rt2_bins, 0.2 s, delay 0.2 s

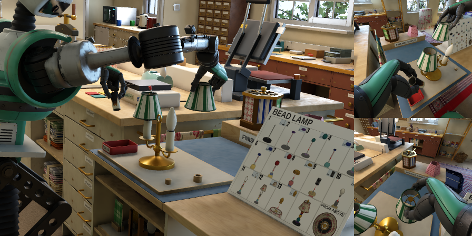R 605 -94 294, -5 54 -84, 100 10 1, 62, tips 14 8 125, 24 84 126, 6 86 125, -10 43 56, -22 42 51. L 430 200 221, -11 -56 -82, -98 18 0, 21, tips 15 -29 124, 24 -65 125, 6 -66 125, -10 -42 57, -22 -41 53. Base. Camera -374 -1483 572, 52 82 -22, 85 -53 6

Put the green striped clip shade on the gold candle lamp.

0 98 133 121 128 127 99 131 128 128 128 128 128 128 128 128 128 128 128 128 128 128 128 128 128 128 128 128 128 237 128 128 128 128 128 128 128 128 128 128 128 128 128 128 128 128 128 128
